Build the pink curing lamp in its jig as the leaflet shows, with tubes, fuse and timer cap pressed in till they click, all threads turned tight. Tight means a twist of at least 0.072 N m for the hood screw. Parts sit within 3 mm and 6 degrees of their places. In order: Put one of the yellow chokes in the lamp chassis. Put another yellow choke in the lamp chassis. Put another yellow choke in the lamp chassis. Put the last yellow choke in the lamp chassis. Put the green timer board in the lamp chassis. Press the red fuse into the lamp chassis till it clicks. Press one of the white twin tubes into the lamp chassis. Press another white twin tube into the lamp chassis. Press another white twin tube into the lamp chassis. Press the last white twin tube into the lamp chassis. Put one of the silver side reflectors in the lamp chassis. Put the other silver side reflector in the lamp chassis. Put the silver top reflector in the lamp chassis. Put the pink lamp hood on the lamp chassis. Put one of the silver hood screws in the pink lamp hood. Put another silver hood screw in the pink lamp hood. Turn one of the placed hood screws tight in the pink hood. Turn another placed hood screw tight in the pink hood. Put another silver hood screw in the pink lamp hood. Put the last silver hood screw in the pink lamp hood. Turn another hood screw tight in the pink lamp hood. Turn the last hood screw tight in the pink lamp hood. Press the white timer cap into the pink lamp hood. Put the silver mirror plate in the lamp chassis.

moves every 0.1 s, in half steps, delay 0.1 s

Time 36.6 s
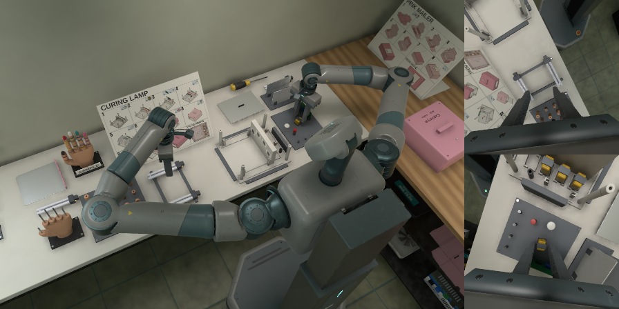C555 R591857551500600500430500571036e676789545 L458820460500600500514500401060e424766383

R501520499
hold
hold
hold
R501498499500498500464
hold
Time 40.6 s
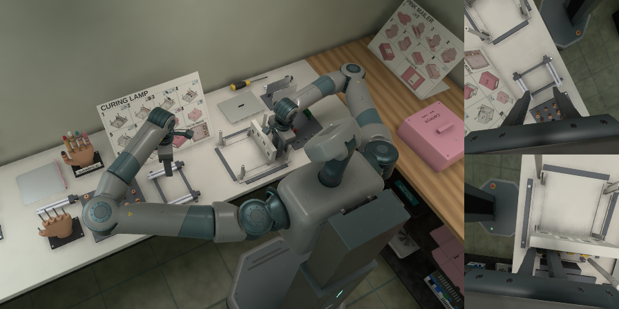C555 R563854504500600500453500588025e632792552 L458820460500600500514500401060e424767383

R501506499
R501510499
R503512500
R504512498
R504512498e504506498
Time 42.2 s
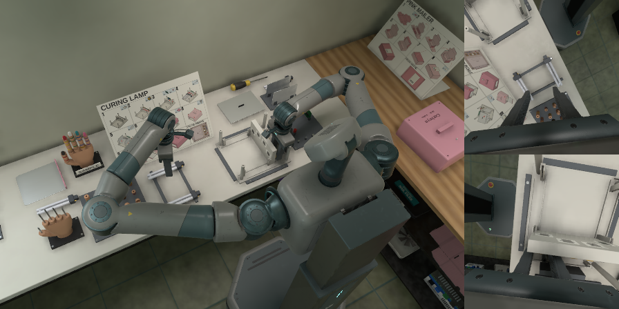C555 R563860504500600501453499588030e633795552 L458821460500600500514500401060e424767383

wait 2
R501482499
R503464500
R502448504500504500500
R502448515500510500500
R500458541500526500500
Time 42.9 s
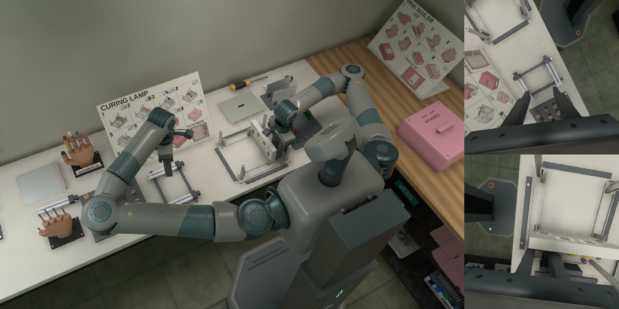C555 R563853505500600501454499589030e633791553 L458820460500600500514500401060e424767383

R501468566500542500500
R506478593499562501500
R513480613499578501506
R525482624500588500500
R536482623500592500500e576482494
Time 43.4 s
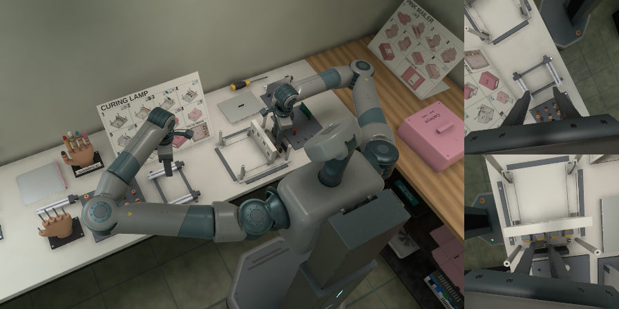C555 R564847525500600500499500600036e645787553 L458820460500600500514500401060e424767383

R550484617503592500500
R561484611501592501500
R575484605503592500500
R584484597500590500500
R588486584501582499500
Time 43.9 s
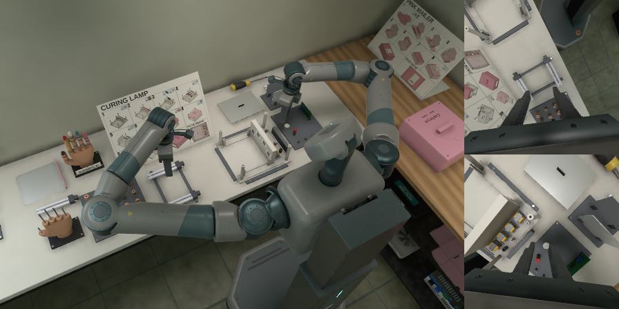C555 R576844547500600500558500582036e663784550 L458820460500600500514500401060e424767383

R583490569500570500500
R566494550503554500500
R547498532503538500500
R526498516
R513500507500508500500
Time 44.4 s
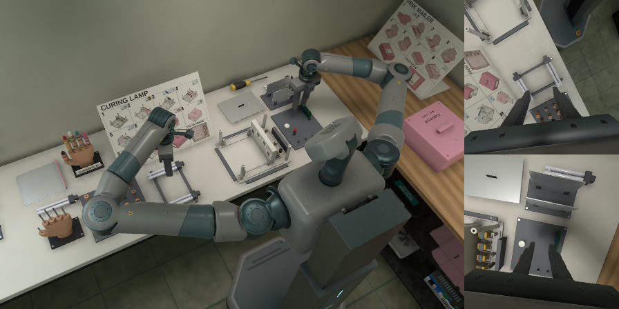C555 R591843560500600500588500547036e675784546 L458820460500600500514500401060e424767383

R504498501500502500500
hold
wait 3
R500498497
hold
hold
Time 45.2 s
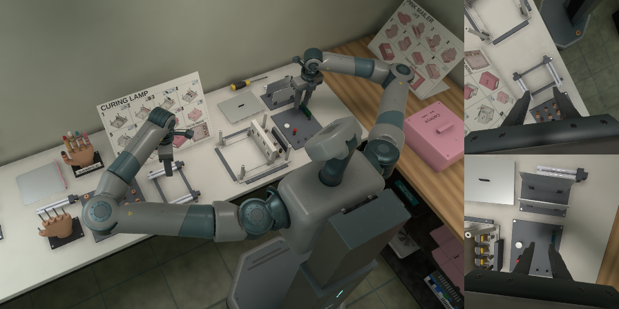C555 R591843560500600500589500546036e675784546 L458820460500600500514500401060e424767383

hold
R514508505500500500486
R530516512
R546526521500502500500
R550530522
R540532518
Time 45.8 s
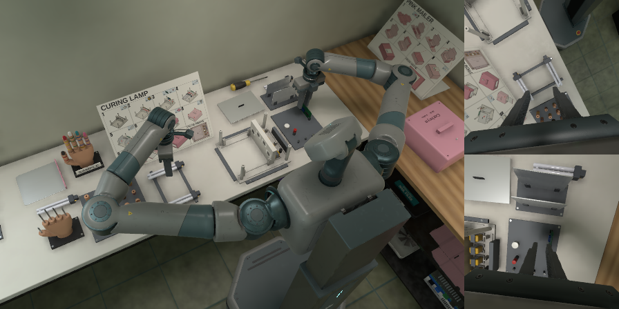C555 R596846562500600500589500546022e680785543 L458820460500600500514500401060e424767383

R524534509
R510532504e506508497
R503530500
R501520499
hold
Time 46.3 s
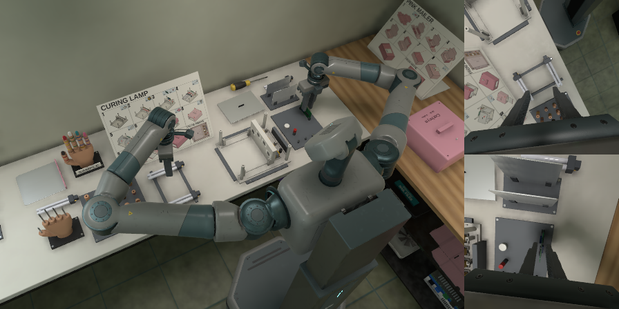C555 R600854564500600500589500546022e683788542 L458820460500600500514500401060e424767383

hold
hold
R501498499500500500478
hold
hold
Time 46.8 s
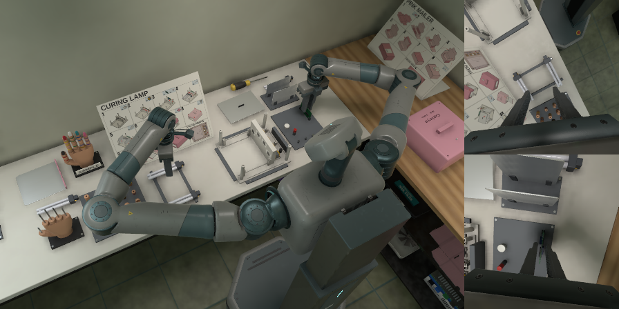C555 R600854564500600500589500546001e683788542 L458820460500600500514500401060e424767383

hold
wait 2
R501480499500502500500
R500464497
R493450493
R481452482
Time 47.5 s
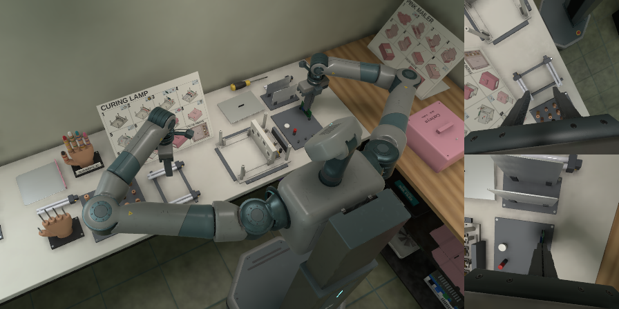C555 R600851564500600500589500546001e682786542 L458820460500600500514500401060e424767383

R459458462
R438466443
R416466423500498500500
R403466410e409486533
R394476402500498500500e391488535
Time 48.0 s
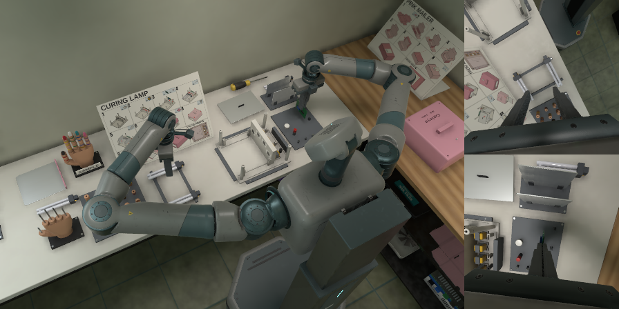C555 R586842552500600500589500546001e671784547 L458820460500600500514500401060e424767383

R393488401500498500500e384492531
R396502404
R403504410
R421508424499498501500
R440510442
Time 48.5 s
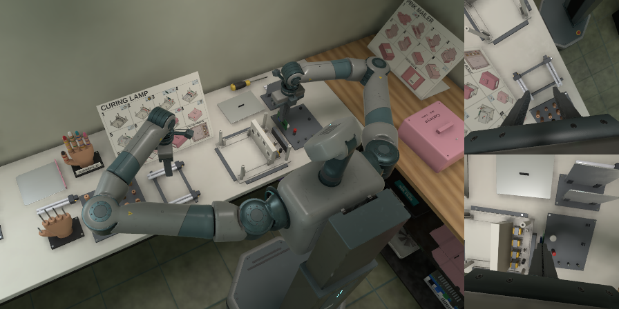C555 R564841532500600501588499547001e646783553 L458820460500600500514500401060e424767383

R465518465
R484524482
R495520493
hold
hold
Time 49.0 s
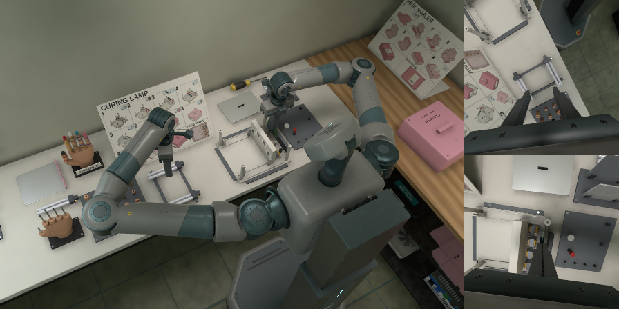C555 R559845528500600500588500547001e640786553 L458820460500600500514500401060e424767383

hold
R503500500
R503504500
R503508500
R503510500
R503510500
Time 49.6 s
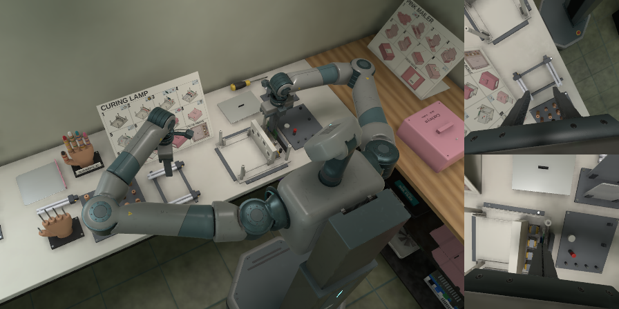C555 R559846528500600500588500547001e640787553 L458820460500600500514500401060e424767383

R503512500
R503512500
R503512500
R503510500
R503498500
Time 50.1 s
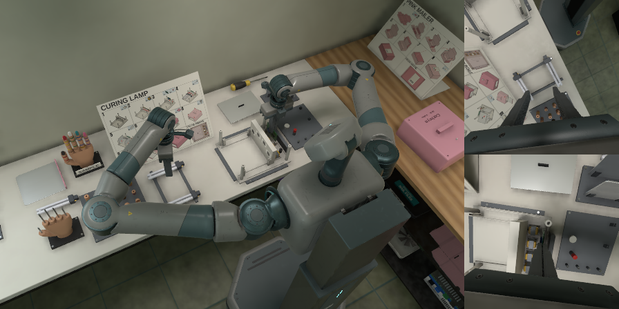C555 R559848528500600500588500547001e640788553 L458820460500600500514500401060e424767383

hold
hold
hold
hold
hold
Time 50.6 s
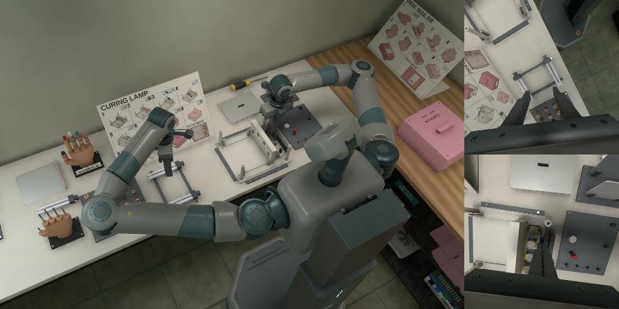C555 R559848528500600500588500547001e640788553 L458820460500600500514500401060e424767383

R501500499
R501504499
R501510499
R503512500
R503514500
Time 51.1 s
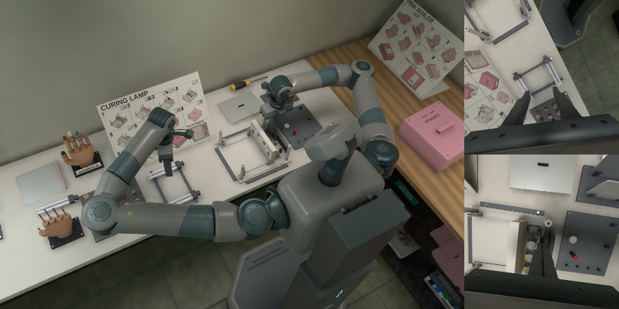C555 R559850528500600500588500547001e640789553 L458820460500600500514500401060e424767383

R503512500
R501512499
R501512499
R501512499
R501512499
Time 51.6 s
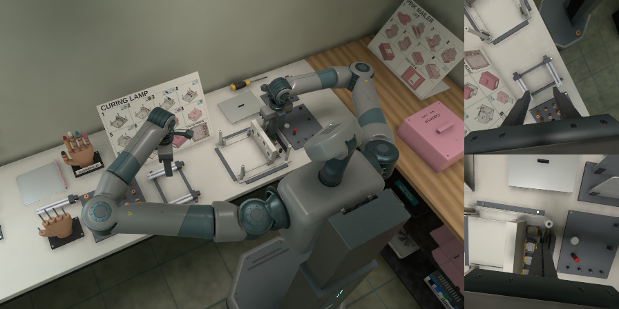C555 R559853528500600500588500547001e640791552 L458820460500600500514500401060e424767383

R501510499
hold
hold
R501498499
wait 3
R501498499500500500513
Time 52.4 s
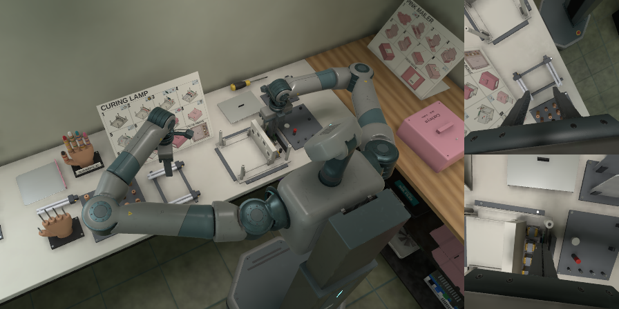C555 R559854528500600500588500547001e640791552 L458820460500600500514500401060e424767383

hold
hold
hold
hold
hold
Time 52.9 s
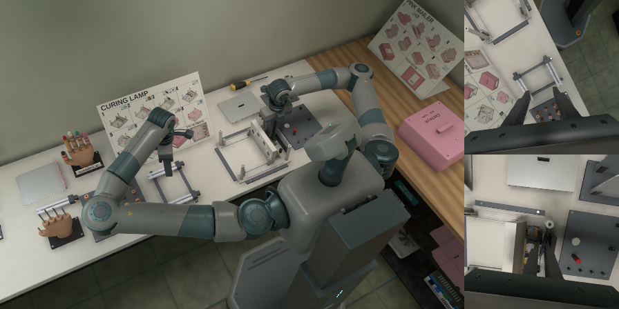C555 R559854528500600500588500547014e640791552 L458820460500600500514500401060e424767383

R504500501
hold
hold
hold
R503496500
R504480498
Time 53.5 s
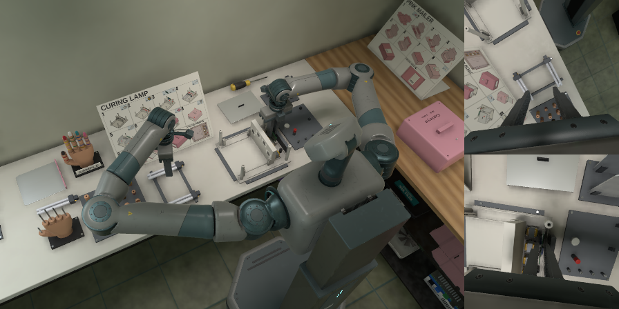C555 R559854528500600500588500547014e640791552 L458820460500600500514500401060e424767383

R504464498
R511452500500494500500
R521452503500486500500
R543466510500472500500
R560480515500460500526
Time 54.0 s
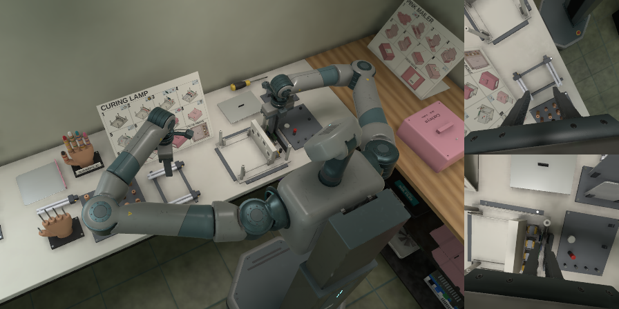C555 R561846528500600500586500552014e643787553 L458821460500600500514500401060e424767383

R570494516500456500500
R571500517500454500500
R579504518500450500500
R584506521500446500500
R577506517500450500500
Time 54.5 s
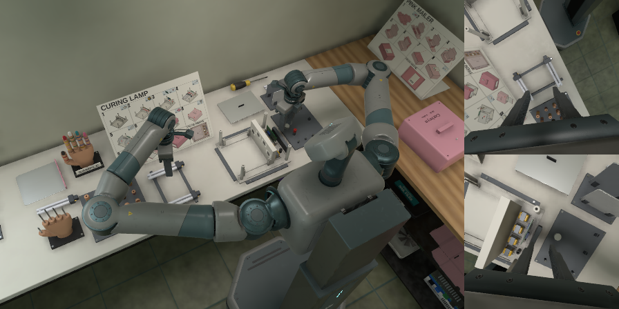C555 R578846533500600500560500580040e661786550 L458820460500600500514500401060e424767383

R561506513500460500500
R536504506
R516502504500490497500
hold
hold
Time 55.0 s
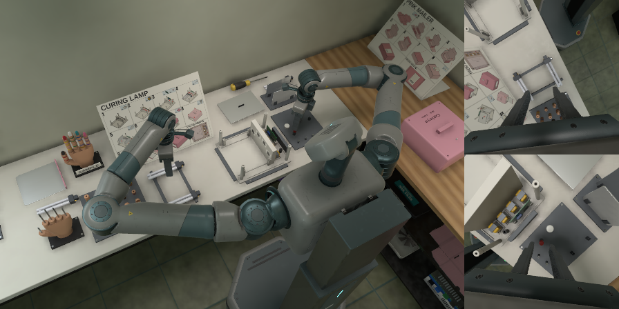C555 R586847535500600500544500590040e669787548 L458820460500600500514500401060e424767383

R501498499500500500500
R503500497500500500486
R501514499
R499528499
R499538499e503514500
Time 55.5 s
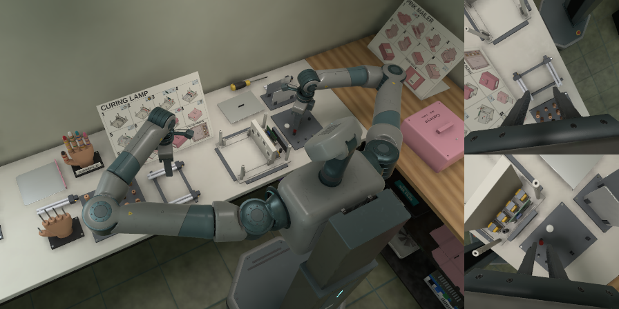C555 R586849535500600500544500590026e669788548 L458820460500600500514500401060e424767383

R499538499
R501536499
R501530499
R501520499
R501508499
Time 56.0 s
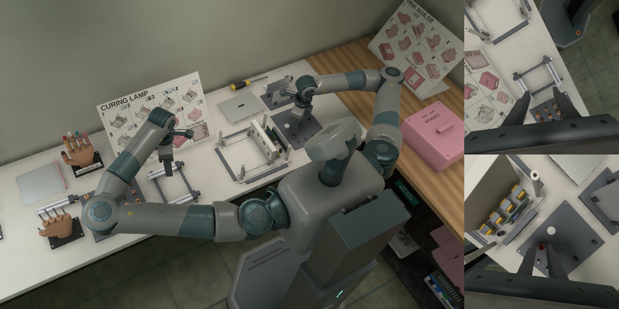C555 R585856535501600500544500590026e669791547 L458820460500600500514500401060e424767383

hold
hold
R501498499500500503474
hold
hold
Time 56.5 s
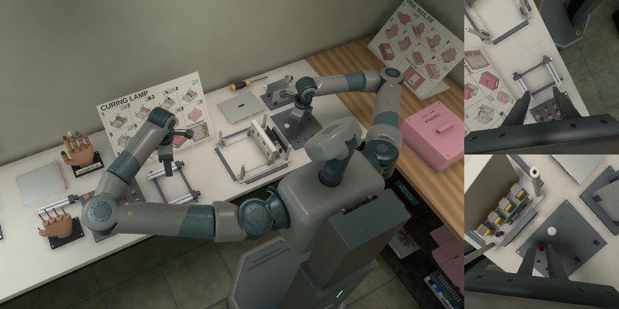C555 R585857535500600500544500590026e670791547 L458820460500600500514500401060e424767383

R501498499500500500500
hold
hold
hold
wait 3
R503480500
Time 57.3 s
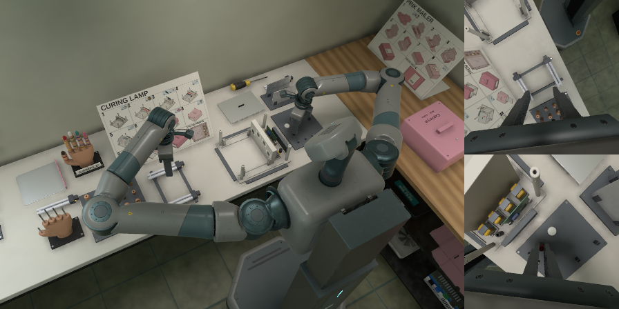C555 R585857535500600500544500590012e669791547 L458820460500600500514500401060e424767383

R501462499
R497450492500492500500
R491452481500482500500
R480462465500464500500
R468470452500446500500
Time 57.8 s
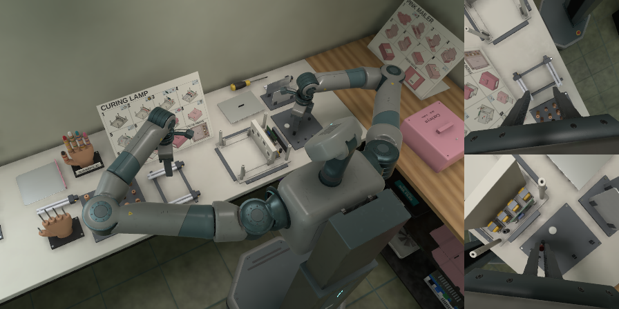C555 R584848532499600500536500593012e667787548 L458820460500600500514500401060e424767383

R458476434500428500500
R450480421500416500500
R449486420500412500500e410492518
R452494423500416500500
R461502436499430499500
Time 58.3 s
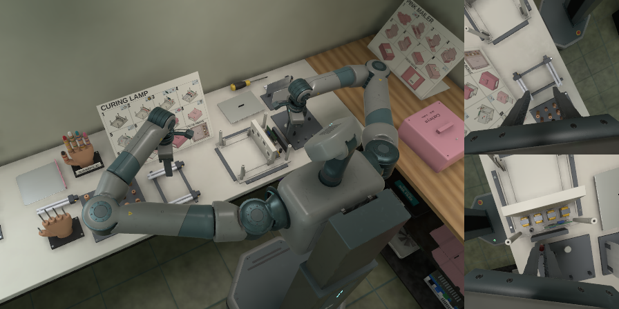C555 R573845517500600501477499597012e650785552 L458820460500600500514500401060e424767383

R470512450497446500500
R483522468499466501500
R492530482499482501500
R498524493
hold
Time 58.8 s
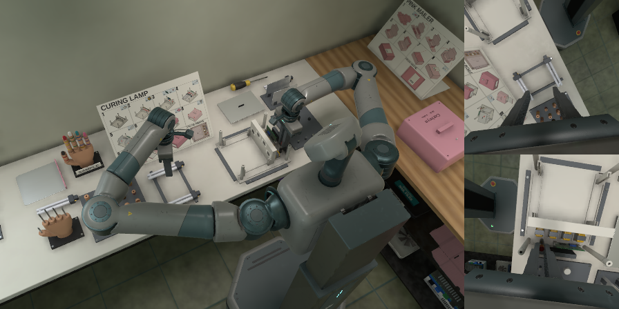C555 R569849510500600500453500588012e642789553 L458820460500600500514500401060e424767383

hold
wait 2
R503500500
R503506500
R501510499
R501512499
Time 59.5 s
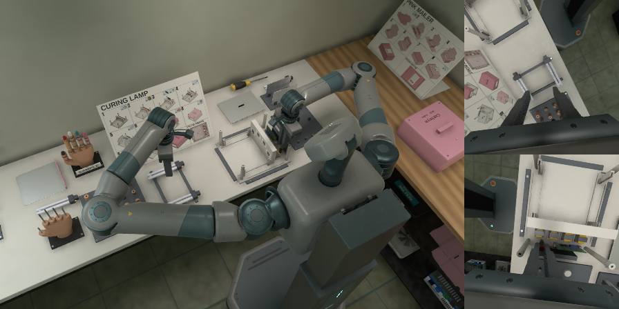C555 R569850510500600500453500588012e642790552 L458820460500600500514500401060e424767383

R501512499
R503512500
R503512500
R503512500
R503512500
